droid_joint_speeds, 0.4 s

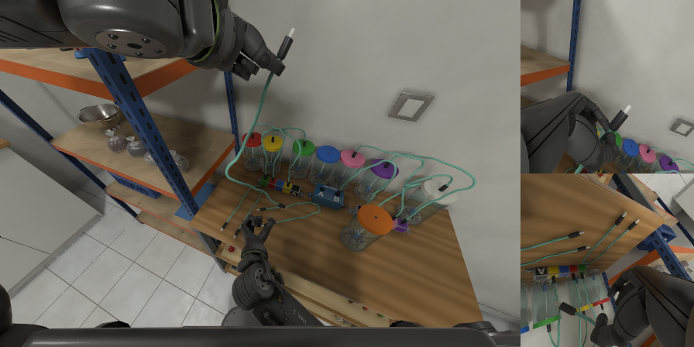R joints -10 5 -57 123 -63 -68 -70, 382 -17 187, 86 -51 6, 43 66 -62, 16, tips 14 19 90, 14 59 92, 6 37 62, -8 34 55, -17 33 50. L joints 138 38 -96 125 77 -57 138, 430 -30 578, 21 -79 -57, -97 -26 0, 0, tips 15 -30 91, 16 -44 92, 6 -38 53, -9 -37 47, -19 -36 42. Torso joints 854. Base. Head 0 49. Camera 130 1 672, 66 0 -75, 0 -100 0

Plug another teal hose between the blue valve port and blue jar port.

[0.07, -0.02, 0.09, 0.00, 0.13, -0.02, -0.08, 0.80, 0.000, 0.000, 0.000, 0.000, 0.000, 0.000, 0.000, 0.000, 0.000, 0.000, 0.000, 0.000, 0.000, 0.000, 0.000, 0.00, 0.00, 0.00, 0.01, 0.00, 0.00, 0.00, 1.00, 0.000, 0.000, 0.000, 0.000, 0.000, 0.000, 0.000, 0.000, 0.000, 0.000, 0.000, 0.000, 0.000, 0.000, 0.000, 0.000, 0.000, 0.000, 0.000, 0.00, 0.00]
